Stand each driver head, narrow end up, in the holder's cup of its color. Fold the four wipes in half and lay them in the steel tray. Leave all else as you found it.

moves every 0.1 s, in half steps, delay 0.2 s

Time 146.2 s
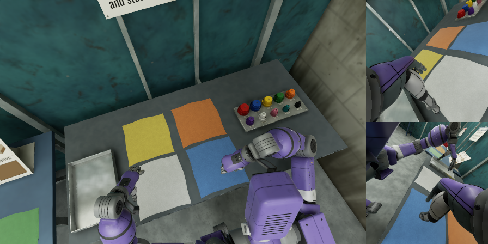C562 R535710302500600500402500479020t516522624i515571626m506544574r490540566e614707326 L437711289500600500486500401096t515512623i521394624m504396625r487394622e439723225

Li495500500m502548453r502560452
Lm502525459r504537447
Lr502509468
Lm501501492r500501490
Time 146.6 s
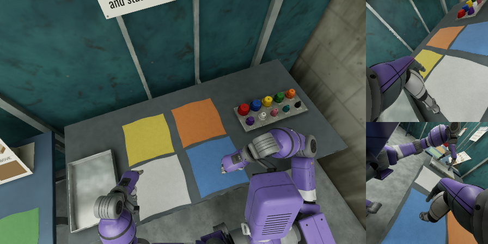C562 R535710302500600500402500479020t516522624i515571626m506544574r490540566e614707326 L437711289500600500486500401072t515512623i515395624m506456582r490460580e439723225

Lr500500496
Lm500500499
hold
Rt499499500i500502500 Lt500498501i500506502
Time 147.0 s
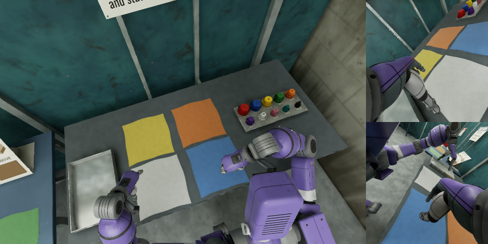C562 R535710302500600500402500479020t516522624i515571626m506544574r490540566e614707326 L437711289500600500486500401072t515512623i515395624m507457574r490460567e439723225

R500502500t499495500i500506500 L508502505500504500500t500493502i500513502
R498506498 L519504511500508500500t500488501i500516501
R498510496500498500500t500496500 L531506520500512500500t500487501i500512500
R498514494i500501500 L544508527500518500500t500490500i500509500
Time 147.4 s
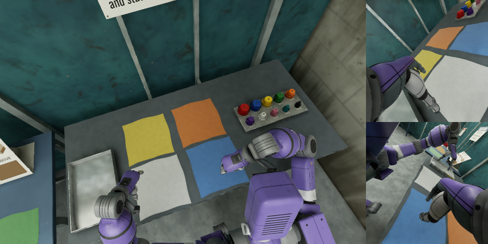C562 R535710302500600500402500479026t515519624i515576626m506544574r490540566e614707326 L439711290500600500484500401060t515507624i515407626m506457574r490460567e439723225

R496518494500496500500 L557510536500524500500i500511500
R496522494 L567512544500528500500t500497498i500511500
R494524494500496500500 L573514547500530500500t500492499i500504499
R495524492 L575514547500530500500t500489500i500503500
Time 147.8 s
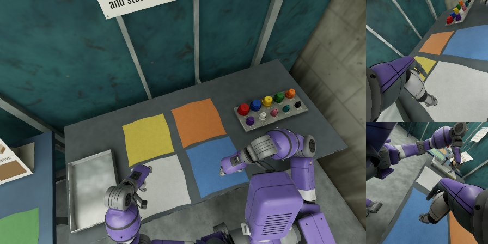C562 R534714300500600500403500477028t515517624i515577626m506544574r490540566e614709327 L450714297500600500468500405043t515496625i515420626m506457574r490460567e439723231

R495524492500496500500 L575516549500532500500t500497500i500502500e507496544
R495524492500496500500 L573514547500532498500t500488499i501516498m500500498r500499498
R493524492500496500500 L573514547500530498500t500498500i500501500m499500500r500500499
R495526492500496500500 L575516549500530500500t500496500m500500501
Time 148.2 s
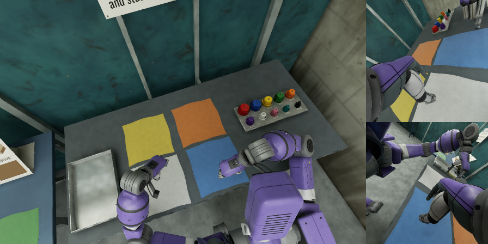C562 R533719299500600500403500474028t515517624i515577626m506544574r490540566e613712328 L465716307500600500448500414032t515488624i515426625m506457574r490460566e441722240

R496526496500496500500 L575514549500532500500m500500501r500500501
R498524496500496502500 L575514547502532500500t500499500
R496524494 L575514547502530498500e522496555
R498524496500498500500 L573514547500530500500
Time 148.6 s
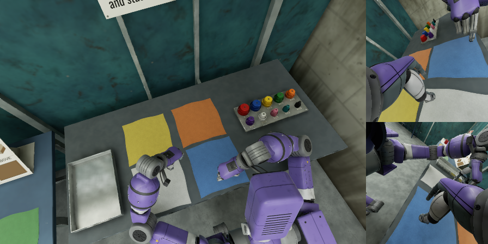C562 R532724298500600500404500471028t515517624i515577626m506544574r490540566e613715329 L481719317500600500430500428029t515484624i515424625m506457574r490460566e445723253

R498526496 L573514547500530500500
R498526498 L575514547500532500500
R498526496 L575514547500532498500
R498524498 L573514545500530500500
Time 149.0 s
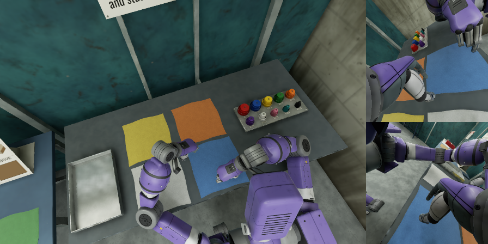C562 R532730297500600500404500471028t515517624i515577626m506544574r490540566e613719330 L496722327500600500416500445028t515483624i515424625m506457574r490460566e451722266

R498526498 L563516540502530500500
R498526498 L552516535502530500500
R498526500 L546530531500522500500e533506536
R500526500 L546546527500512500500e520516523
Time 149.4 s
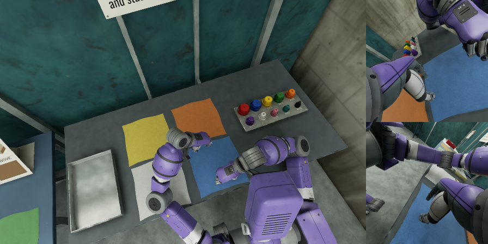C562 R531735297500600500404500471028t515517624i515577626m506544574r490540566e614722330 L510726335500600500406500465028t515483624i515424625m506457574r490460566e461722278

R500524500 L535558520
R498518500 L523558510
R498514500 L510548505
R500510500 L506534502
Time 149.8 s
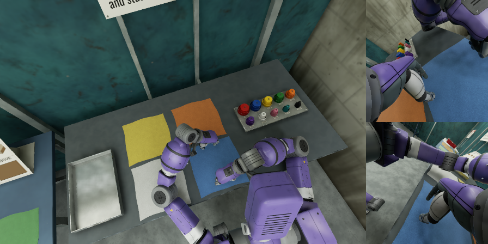C562 R531740297500600500404500471028t515517624i515577626m506544574r490540566e614725331 L517736340500600500404500471028t515483624i515424625m506457574r490460566e463727282

R500506500 L504520500
hold
hold
hold
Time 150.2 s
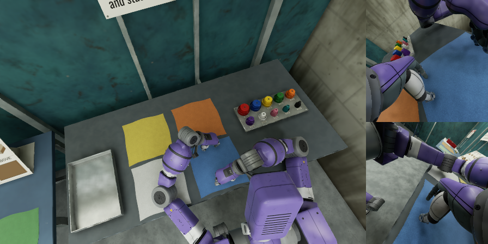C562 R531741297500600500404500471028t515517624i515577626m506544574r490540566e615726331 L518741340500600500405500470028t515483624i515424625m506457574r490460566e463730281

R500502500 L500502502
R500508500 L500508502
R500512500 L500514500
R500512500 L500512500
R500508500 L500508500
